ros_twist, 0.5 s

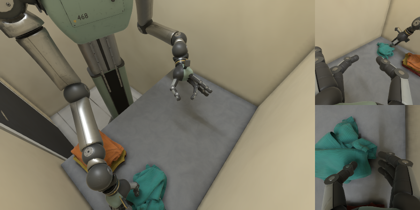R 630 -224 60, 36 10 -93, 26 -97 0, 51, tips 0 -35 145, 23 33 147, 0 34 147, -23 34 147. L 446 184 264, 82 -47 -34, -50 -87 0, 42, tips 0 31 145, 23 -102 129, 0 -29 147, -23 -103 129. Base. Camera 721 -136 785, -48 30 -82, 55 83 -2

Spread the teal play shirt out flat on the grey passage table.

right_twist: {linear: {x: -0.010, y: -0.003, z: -0.053}, angular: {x: -0.02, y: 0.04, z: -0.01}}
right_gripper: {position: 0.046}
right_thumb: {thumb_x: 0.000, thumb_y: -0.001, thumb_z: 0.000}
right_index: {index_x: 0.000, index_y: 0.001, index_z: 0.000}
right_middle: {middle_x: 0.000, middle_y: 0.001, middle_z: 0.000}
right_ring: {ring_x: 0.000, ring_y: 0.001, ring_z: 0.000}
left_twist: {linear: {x: 0.000, y: 0.000, z: 0.000}, angular: {x: 0.00, y: 0.00, z: 0.00}}
left_gripper: {position: 0.042}
left_thumb: {thumb_x: 0.000, thumb_y: 0.000, thumb_z: 0.000}
left_index: {index_x: 0.000, index_y: 0.000, index_z: 0.000}
left_middle: {middle_x: 0.000, middle_y: 0.000, middle_z: 0.000}
left_ring: {ring_x: 0.000, ring_y: 0.000, ring_z: 0.000}
cmd_vel: {linear: {x: 0.000, y: 0.000}, angular: {z: 0.000}}
